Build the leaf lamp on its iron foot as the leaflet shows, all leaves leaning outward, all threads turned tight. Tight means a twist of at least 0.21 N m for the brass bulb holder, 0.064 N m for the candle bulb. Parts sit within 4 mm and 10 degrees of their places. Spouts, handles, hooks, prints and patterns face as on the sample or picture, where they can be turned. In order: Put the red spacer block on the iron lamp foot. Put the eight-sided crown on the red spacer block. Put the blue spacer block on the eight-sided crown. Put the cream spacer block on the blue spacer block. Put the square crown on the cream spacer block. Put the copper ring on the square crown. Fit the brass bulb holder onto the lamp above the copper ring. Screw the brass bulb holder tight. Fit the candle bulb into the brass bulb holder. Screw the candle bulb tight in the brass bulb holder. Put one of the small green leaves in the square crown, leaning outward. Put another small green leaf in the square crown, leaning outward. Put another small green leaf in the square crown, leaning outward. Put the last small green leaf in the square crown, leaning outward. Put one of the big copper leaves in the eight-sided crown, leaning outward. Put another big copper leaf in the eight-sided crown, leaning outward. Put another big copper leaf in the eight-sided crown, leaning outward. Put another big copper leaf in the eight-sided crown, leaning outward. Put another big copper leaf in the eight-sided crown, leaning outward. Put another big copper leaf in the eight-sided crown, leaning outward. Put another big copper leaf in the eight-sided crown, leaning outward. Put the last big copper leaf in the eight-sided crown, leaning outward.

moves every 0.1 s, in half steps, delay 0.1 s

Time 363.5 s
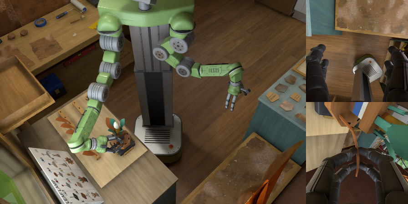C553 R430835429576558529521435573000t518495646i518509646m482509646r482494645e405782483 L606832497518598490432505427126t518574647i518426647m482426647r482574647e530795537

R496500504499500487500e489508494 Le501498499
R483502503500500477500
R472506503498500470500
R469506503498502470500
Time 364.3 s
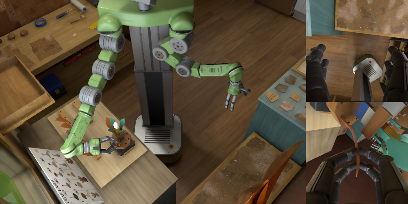C553 R423836430589536528503433574000t519495646i518509646m482509646r482494645e396780476 L606832497518598490432505427126t518574647i518426647m482426647r482574647e530795537

hold
hold
hold
hold
hold
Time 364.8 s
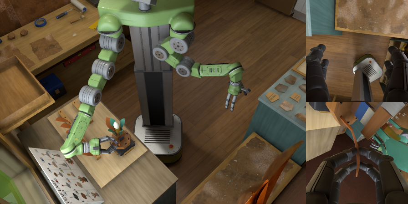C553 R423836430589536528503433574000t519495646i518509646m482509646r482494645e395780476 L606832497518598490432505427126t518574647i518426647m482426647r482574647e530795537

hold
R501510504
R501520507t500513493i500479489m500477488r500525485
R501516507t500504498i500492497m500492497r500509496e499508504
R501506507t500499500i500501500m500501500r500499500e500496503
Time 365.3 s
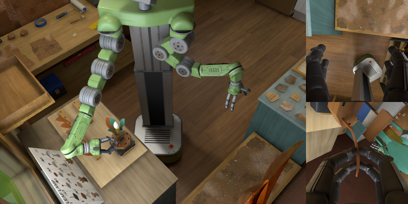C553 R423839430589536528503433574000t519495646i518509646m482509646r482494645e395782476 L606832497518598490432505427126t518574647i518426647m482426647r482574647e530795537

Rt500499500i500501500e500492500
Rt500498500i500501500m500501500r500498500
Rt500498500i500501500m500501500r500498500
Rt500493500i500505500m500505500r500494500
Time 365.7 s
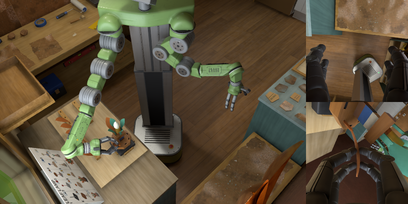C553 R423839430589536528503433575003t518492646i518511646m482511646r482492646e395781476 L606832497518598490432505427126t518574647i518426647m482426647r482574647e530795538

Rt500492500i500506500m500506500r500494501
Rt500494500i500504500m500504500
Ri500501500m500501500r500497501
hold
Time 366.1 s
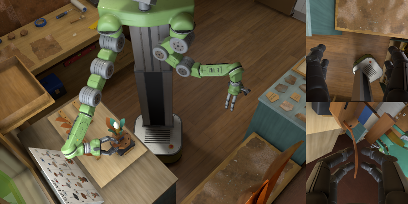C553 R424840430589536528503433575016t518485646i518516646m482516646r482486646e395781476 L606832497518598490432505427126t518574647i518426647m482426647r482574647e530795537

hold
Rr500499500
R500496503499502501500
R492494497501506507500
R480488494504510516500
R456480496506514523500e493500527
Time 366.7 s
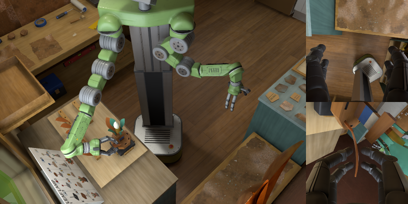C553 R422839430589538526507433574016t518484646i518516646m482516646r482484647e395781477 L606832497518598491432505427126t518574647i518426647m482426647r482574647e530795538

R436476499506518528500t500497500i500503500m500503500r500496500
R417476499506522531500t500493500i500507500m500507500r500493500
R405480502507524530500
R397480499506524528500
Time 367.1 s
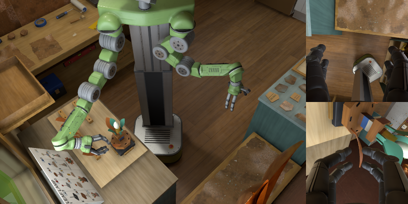C553 R408836428582555516531434568024t518480646i518520646m482520646r482480647e393781483 L606832497518598490432505427126t518574647i518426647m482426647r482574647e530794538

R393484501504524527500r500498500e463494517
R393488503503522525500e462496513
R393492506503520523500e459496510 Le501504499
R397498508503518520500e456486504 Le500498500
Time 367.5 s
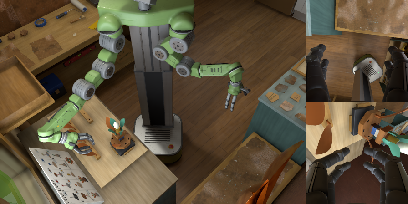C553 R386834428573568506553439559030t518477646i518523646m482523646r482477647e385779487 L606832497518598490432506427126t518574647i518426647m482426647r482574647e530795538

R404506512501516516500e453482502 Le500494500
R421516515501510510500
R438524517
R463536520e470476496
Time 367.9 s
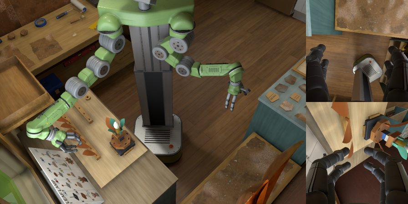C553 R367836430567574500563443553030t518477646i518523646m482523646r482477647e376776488 L606832497518598490432505427126t518574647i518426647m482426647r482574647e530794538

R486544523
R510554527e513552518
R527552527e528586528
R537548525e534580528 Le501506499
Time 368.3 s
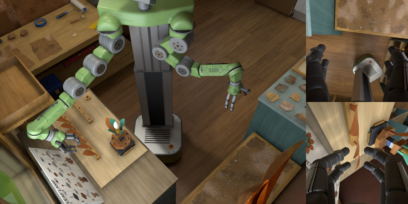C553 R364846434567575500563443553030t518477646i518523646m482523646r482477647e372777489 L606832497518598490432506427126t518574647i518426647m482426647r482574647e530794538

R533538521
R521522513
R510508507
hold
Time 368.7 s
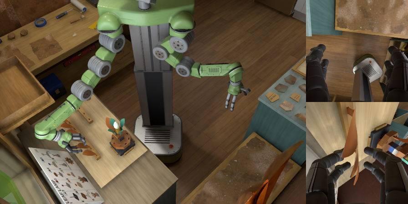C553 R370852437566575500564444553030t518477646i518523646m482523646r482477647e378789494 L606832497518598490432505427126t518574647i518426647m482426647r482574647e530795537

hold
R507508507t500501500i500498500m500498500r500502500
R513516513500498500500t500504500i500496500m500496500r500505500
R511512511m500496500
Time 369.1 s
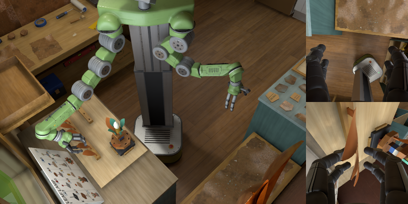C553 R370854438566575500563443553028t518478646i518522646m482522646r482478647e379790494 L606832497518598490432506427126t518574647i518426647m482426647r482574647e530795537

Rt500504500i500496500m500496500r500505500
R503498503t500504500i500496500m500496500r500505500
Rt500504500i500496500m500496500r500505500
Rt500504500i500496500m500496500r500505500
